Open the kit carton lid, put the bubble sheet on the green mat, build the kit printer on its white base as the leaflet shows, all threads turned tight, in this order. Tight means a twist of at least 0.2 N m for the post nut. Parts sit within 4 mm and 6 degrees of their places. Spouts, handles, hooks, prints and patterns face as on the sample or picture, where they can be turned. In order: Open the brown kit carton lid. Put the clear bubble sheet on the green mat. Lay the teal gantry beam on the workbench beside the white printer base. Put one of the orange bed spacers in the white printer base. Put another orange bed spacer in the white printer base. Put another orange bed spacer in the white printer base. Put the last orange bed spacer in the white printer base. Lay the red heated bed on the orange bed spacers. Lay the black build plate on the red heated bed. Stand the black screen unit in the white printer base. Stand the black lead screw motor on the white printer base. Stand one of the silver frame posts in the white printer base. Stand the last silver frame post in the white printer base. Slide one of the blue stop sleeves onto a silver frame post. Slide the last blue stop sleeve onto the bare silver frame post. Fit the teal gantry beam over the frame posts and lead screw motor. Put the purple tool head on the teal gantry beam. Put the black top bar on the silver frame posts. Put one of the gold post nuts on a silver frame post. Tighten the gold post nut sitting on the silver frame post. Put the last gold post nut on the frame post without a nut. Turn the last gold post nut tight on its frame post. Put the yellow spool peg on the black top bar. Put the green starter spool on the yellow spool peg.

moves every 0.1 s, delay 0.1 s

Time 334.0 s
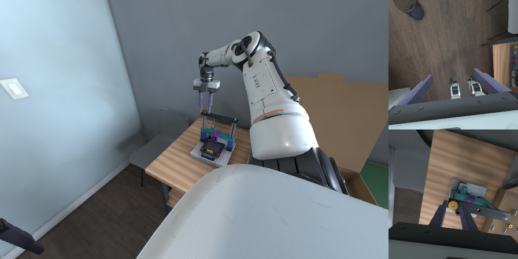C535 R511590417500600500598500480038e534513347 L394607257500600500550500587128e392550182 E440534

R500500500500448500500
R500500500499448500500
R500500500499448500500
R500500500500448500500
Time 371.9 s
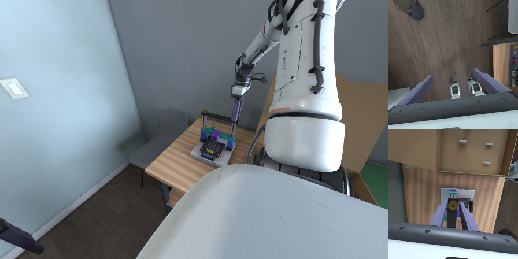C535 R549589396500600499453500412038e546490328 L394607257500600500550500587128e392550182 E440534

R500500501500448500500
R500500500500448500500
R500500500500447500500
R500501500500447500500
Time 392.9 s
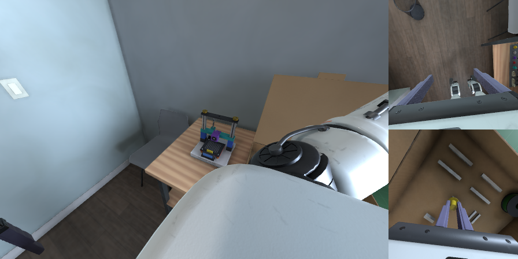C535 R629642333500600500502500400020e596515301 L394607257500600500550500587128e392550182 E440534

R500467500500498500500
R498457502500495500500
R496452505500493500500e484470493
R494452509500492501500e478470503
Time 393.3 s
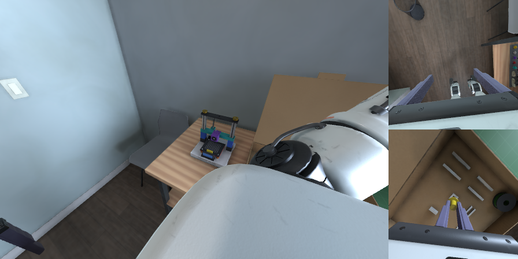C535 R628626334501600500507500400020e592506298 L394607257500600500550500587128e392550183 E440534

R491453513500491501500e473471510
R488455518500491501500e470474514
R485457521500491501500e468477517
R482460524500491500500e467481519
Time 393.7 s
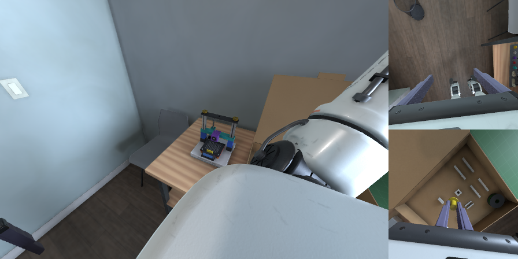C535 R624605340500600500521500402020e580492301 L394607257500600500550500587128e392550183 E440534

R479464527500490500500e467485520
R475468530500490501500e472489515
R473472531500490501500
R471475532500490501500
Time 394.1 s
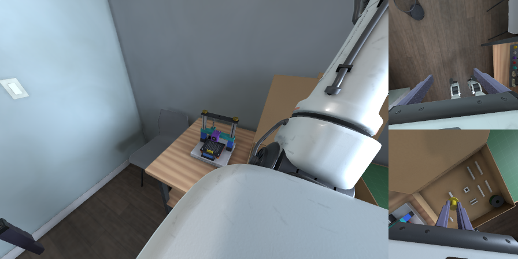C535 R614590353500600500535500406020e566485309 L394607257500600500550500587128e392550182 E440534

R469478533501490500500e478495511
R466481533501489500500e475496514
R465484533500489501500e478499513
R464487532500490501500e481500512
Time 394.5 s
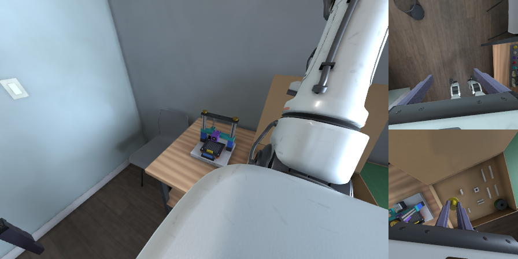C535 R597579369500600500552499415020e553483316 L394607257500600500550500587128e392550182 E440534

R462489531500490501500e484501510
R460491530500490500500e488501507
R460493529501490500500e489502508
R459494529501490501500e487503510
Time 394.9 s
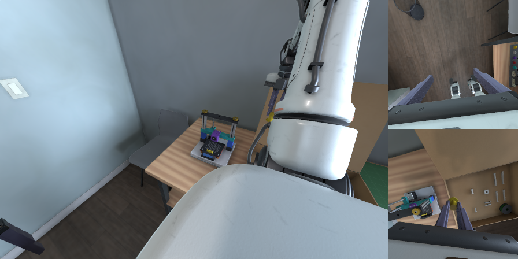C535 R580575383501600500565499424020e546483320 L394607257500600500550500587128e392550182 E440534

R458496528500490501500e485505512
R457498526500490501500e484506512
R456499525501490501500
R455501523501490501500
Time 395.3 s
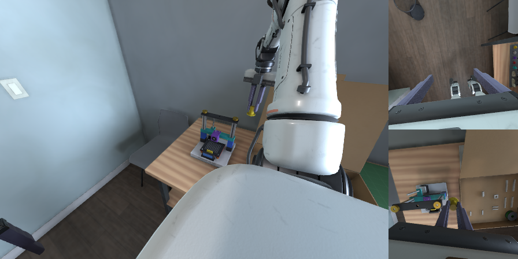C535 R563574393500600500575500434020e541485324 L394607257500600500550500587128e392550182 E440534

R455502521500491500500e492509511
R454504520500492500500e501510510
R454507518500492501500e504511511
R459510515501493501500e503512511
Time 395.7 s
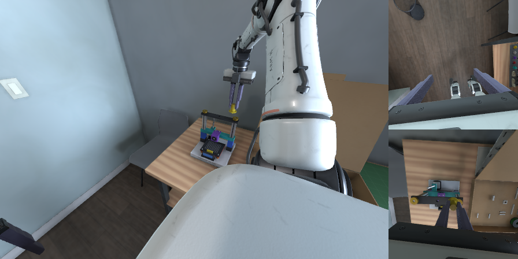C535 R543575403501600499583499444020e537489330 L394607257500600500550500587128e392550182 E440534

R466512511501494501500e503512510
R478511506500496501500e504509507
R490509503500498501500e504505504
Re503502501
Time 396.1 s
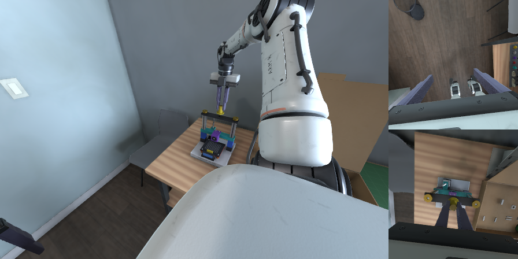C535 R530580407500600499587500451020e538494334 L394607257500600500550500587128e392550182 E440534

R499502499
R500500499
hold
hold
R500502501501500499500
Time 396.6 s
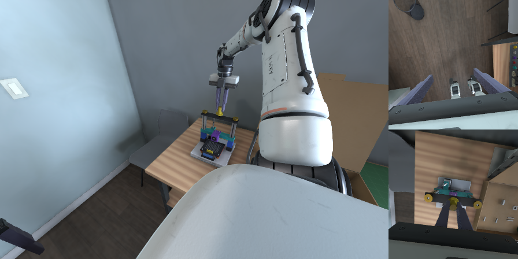C535 R530581407500600500587500451020e539495335 L394607257500600500550500587128e392550182 E440534

R500504501
R500505500
R501505500
R501506500
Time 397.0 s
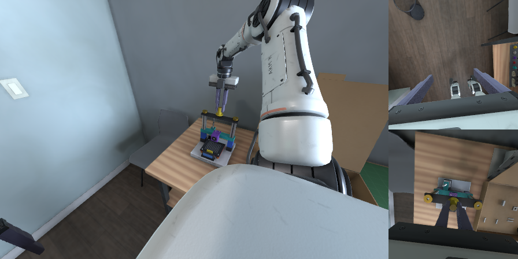C535 R530583407500600501587500451020e538495335 L394607257500600500550500587128e392550182 E440534

R500506500
R500506500
R500507500
R500507499
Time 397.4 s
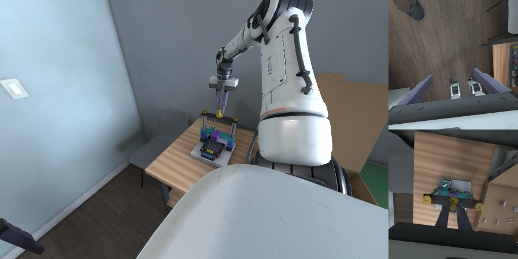C535 R530584407500600501587500451020e538495335 L394607257500600500550500587128e392550183 E440534

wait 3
R500505500
R500506500
R500508500
R500509500
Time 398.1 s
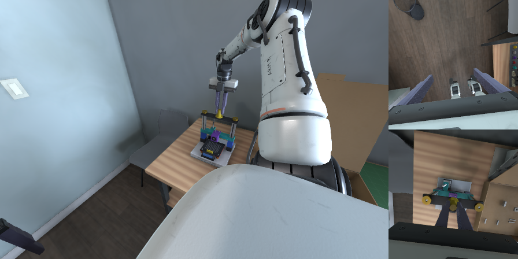C535 R530585407501600501587500451020e538496336 L394607257500600500550500587128e392550183 E440534

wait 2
R501505500
R500502500500500500510
R500501500500500500508
hold
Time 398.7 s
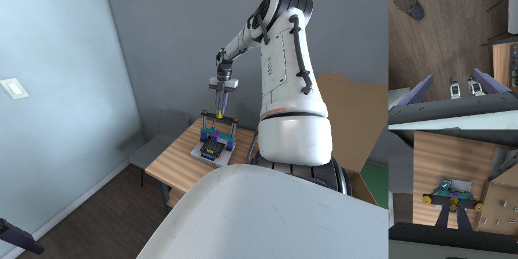C535 R530585407501600501587500451020e538495335 L394607257500600500550500587128e392550182 E440534

hold
hold
hold
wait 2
R500494500
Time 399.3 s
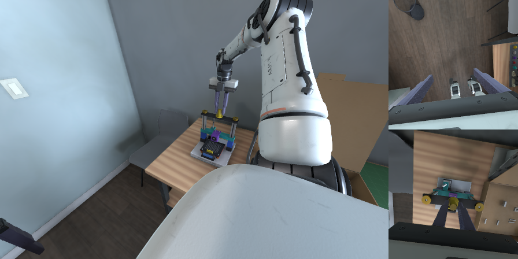C535 R530585407501600501587500451028e538495335 L394607257500600500550500587128e392550182 E440534

R500486500
R500476500
R500471500e507496495
R500475500e508498496
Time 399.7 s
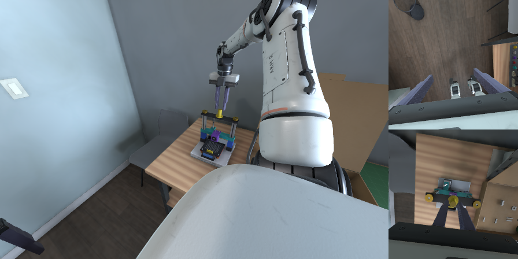C535 R530576407501600501587500451028e540493333 L394607257500600500550500587128e392550182 E440534

R500484500
R500492500
hold
hold
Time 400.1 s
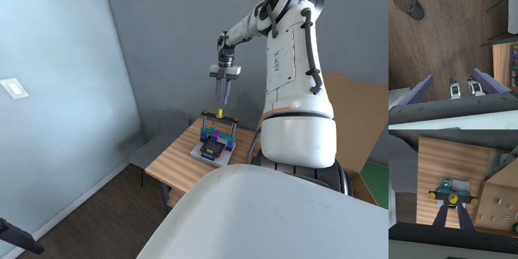C535 R530571407501600501587500451028e540493333 L394607257500600500550500587128e392550182 E440534

hold
B496500501
B483500502
B468500504
B459500505
